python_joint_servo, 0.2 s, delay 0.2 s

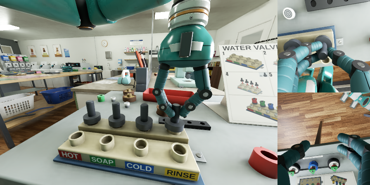R joints 102 89 -65 116 115 -101 -68, 361 -292 242, 1 0 -100, -52 86 0, 49, tips 0 -34 146, 12 33 147, -12 33 147. L joints 93 64 -72 125 -82 86 17, 355 144 97, 0 -1 -100, 44 -90 1, 7, tips 0 13 146, 12 -11 146, -12 -11 146. Torso joints 483. Base. Camera 172 68 186, 66 70 -28, 73 -68 0
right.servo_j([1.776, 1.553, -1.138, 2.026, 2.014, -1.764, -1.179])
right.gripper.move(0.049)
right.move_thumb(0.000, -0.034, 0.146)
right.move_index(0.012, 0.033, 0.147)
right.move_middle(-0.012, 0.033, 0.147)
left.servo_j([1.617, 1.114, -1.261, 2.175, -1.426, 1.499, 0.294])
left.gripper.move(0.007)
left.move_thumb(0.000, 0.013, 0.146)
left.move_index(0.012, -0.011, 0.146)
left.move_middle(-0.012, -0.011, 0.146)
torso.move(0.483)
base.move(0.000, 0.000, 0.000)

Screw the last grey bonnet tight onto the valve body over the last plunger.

right.servo_j([1.773, 1.549, -1.141, 2.024, 2.012, -1.762, -1.180])
right.gripper.move(0.050)
right.move_thumb(0.000, -0.035, 0.146)
left.servo_j([1.583, 1.111, -1.227, 2.177, -1.436, 1.521, -0.588])
left.gripper.move(0.000)
left.move_thumb(0.000, -0.002, 0.139)
left.move_index(0.012, -0.001, 0.142)
left.move_middle(-0.012, -0.002, 0.142)
